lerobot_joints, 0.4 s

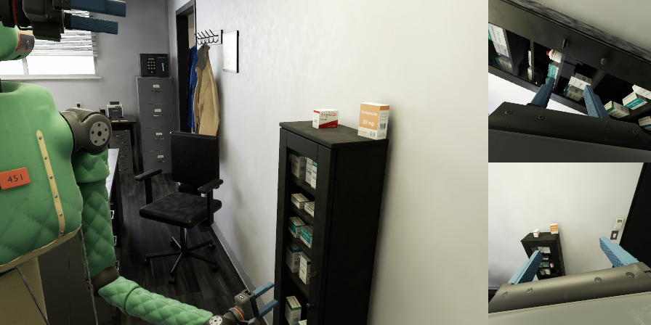R joints 77 37 -23 135 -111 75 29, 567 -88 1649, 64 76 -11, 77 -62 15, 110. L joints -3 0 -5 98 81 68 7, 673 383 862, 43 88 17, 20 9 -98, 56. Torso joints 813. Camera 1036 -561 1591, -42 86 -28, 90 44 1
{"right_j1.pos": 76.8, "right_j2.pos": 37.1, "right_j3.pos": -23.1, "right_j4.pos": 134.7, "right_j5.pos": -110.9, "right_j6.pos": 74.8, "right_j7.pos": 28.8, "right_grip.pos": 100, "left_j1.pos": -3.0, "left_j2.pos": 0.1, "left_j3.pos": -4.6, "left_j4.pos": 98.2, "left_j5.pos": 81.2, "left_j6.pos": 67.9, "left_j7.pos": 6.8, "left_grip.pos": 51, "t1.pos": 813.4}

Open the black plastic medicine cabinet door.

{"right_j1.pos": 76.6, "right_j2.pos": 37.2, "right_j3.pos": -22.9, "right_j4.pos": 134.7, "right_j5.pos": -110.8, "right_j6.pos": 74.7, "right_j7.pos": 28.7, "right_grip.pos": 100, "left_j1.pos": -2.1, "left_j2.pos": 5.2, "left_j3.pos": -3.9, "left_j4.pos": 94.3, "left_j5.pos": 95.7, "left_j6.pos": 51.6, "left_j7.pos": -1.4, "left_grip.pos": 51, "t1.pos": 813.7}
